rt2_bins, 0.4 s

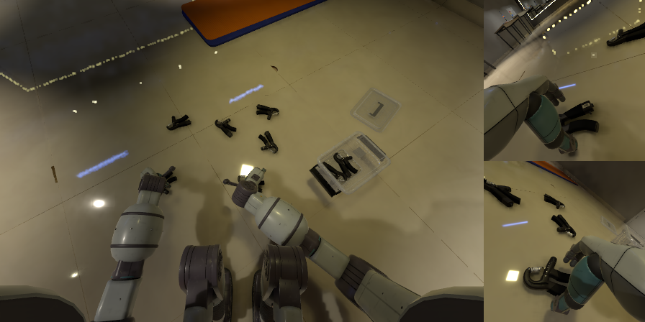R 539 -62 49, 0 0 -100, 80 -59 0, 90, tips 22 2 153, 30 113 155, 6 113 155. L 541 442 63, 0 0 -100, -53 -85 0, 90, tips 21 -3 153, 30 -113 155, 6 -113 155. Base. Head 0 69. Camera 322 0 917, 36 0 -93, 0 -100 0

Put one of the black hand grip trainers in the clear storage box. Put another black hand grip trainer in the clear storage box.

0 129 128 112 128 128 128 60 128 128 128 128 128 128 128 128 128 134 130 103 128 128 129 62 128 128 128 128 128 128 128 128 128 128 128 128 128 128
